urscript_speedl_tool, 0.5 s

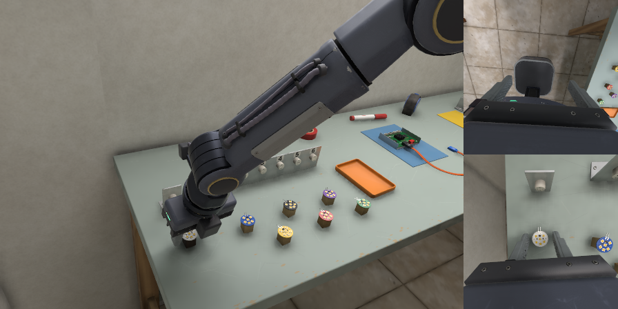R -38 483 447, -18 94 29, 85 -1 53, 46. L 299 232 116, 0 100 0, -45 0 89, 110. Camera 512, 5 56 83, 100 -8 0

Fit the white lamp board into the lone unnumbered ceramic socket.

speedl(in_tool([0.000, 0.000, 0.000, 0.00, 0.00, 0.01]), a=5) # right
rq_move(197) # right
speedl(in_tool([0.000, 0.000, 0.000, 0.00, 0.00, 0.00]), a=5) # left
rq_move(0) # left
